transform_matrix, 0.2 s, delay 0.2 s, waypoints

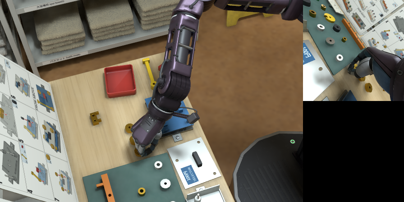R 596 -21 876, 0 0 -100, 94 35 0, 4, tips 12 30 104, 13 55 105, 6 37 58, -8 34 52, -17 32 47. Base. Camera 766 552 1923, -18 -56 -81, -94 34 -3
matrix: -0.346 0.938 0.000 0.596 0.938 0.346 0.001 -0.021 0.001 0.001 -1.000 0.876; gripper: 0.004; thumb: 0.012 0.030 0.104; index: 0.013 0.055 0.105; middle: 0.006 0.037 0.058; ring: -0.008 0.034 0.052; little: -0.017 0.032 0.047
base: 0.000 0.000 0.000

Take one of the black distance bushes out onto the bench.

matrix: -0.010 1.000 0.002 0.627 1.000 0.010 0.001 -0.048 0.001 0.002 -1.000 0.892; gripper: 0.000; thumb: 0.013 0.040 0.100; index: 0.014 0.043 0.101; middle: 0.006 0.037 0.054; ring: -0.008 0.034 0.049; little: -0.017 0.033 0.044
